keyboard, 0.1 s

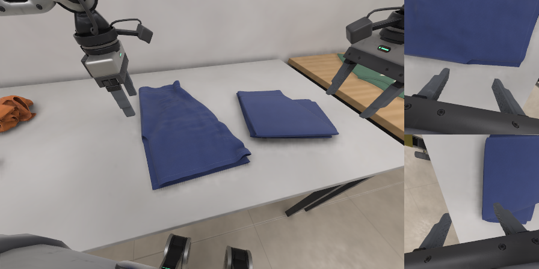R 329 196 280, 1 100 0, -26 0 97, 79. L -183 225 318, 6 100 2, 24 0 -97, 79. Base. Head 10 48. Camera 1188, 0 74 67, 100 0 0

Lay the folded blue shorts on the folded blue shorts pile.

R> a18 f4 w10 q1 L> f5 w3 q1
